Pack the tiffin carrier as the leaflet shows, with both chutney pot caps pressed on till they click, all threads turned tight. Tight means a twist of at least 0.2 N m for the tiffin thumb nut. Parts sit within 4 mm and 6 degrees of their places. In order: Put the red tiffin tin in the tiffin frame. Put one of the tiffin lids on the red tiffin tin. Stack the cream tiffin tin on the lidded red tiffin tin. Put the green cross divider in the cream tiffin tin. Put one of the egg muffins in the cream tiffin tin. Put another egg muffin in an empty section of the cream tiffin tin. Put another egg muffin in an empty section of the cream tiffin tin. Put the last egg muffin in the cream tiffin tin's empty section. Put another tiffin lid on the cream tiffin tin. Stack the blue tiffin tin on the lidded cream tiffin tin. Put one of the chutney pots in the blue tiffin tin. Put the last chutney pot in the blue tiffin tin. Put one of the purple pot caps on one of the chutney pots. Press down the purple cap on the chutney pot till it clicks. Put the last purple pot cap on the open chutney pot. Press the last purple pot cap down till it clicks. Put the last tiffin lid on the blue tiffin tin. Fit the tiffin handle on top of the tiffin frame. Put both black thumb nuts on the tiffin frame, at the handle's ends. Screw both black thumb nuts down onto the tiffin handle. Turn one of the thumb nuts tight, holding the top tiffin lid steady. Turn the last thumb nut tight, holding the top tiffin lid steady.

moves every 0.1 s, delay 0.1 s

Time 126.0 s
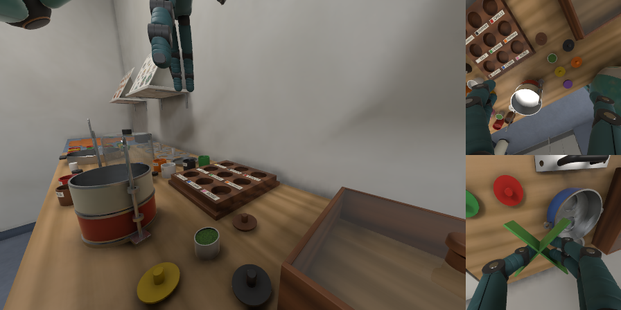C514 R621527209502592540438470572018t500482645i512516646m488517646e589455120 L482486313500600500516500401126t500582642i512419643m488419642e413453326 E546514

R458478524497504500500
R459478525497504500500
R459478526497505499500t500505498i500496499m500495498
R459478528497505499500e530531542
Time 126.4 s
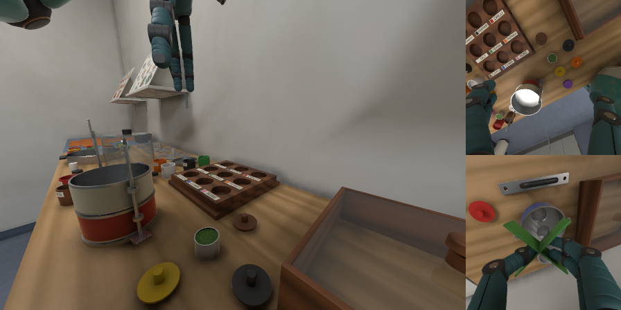C514 R602518218504593535442473577018t500482645i512516646m488517646e594462123 L482486313500600500516500401126t500582642i512419643m488419642e413453326 E546514

R459479528497504499500
R459479528497504498500m500496499
R459481528498505498500
R459481529499505498500
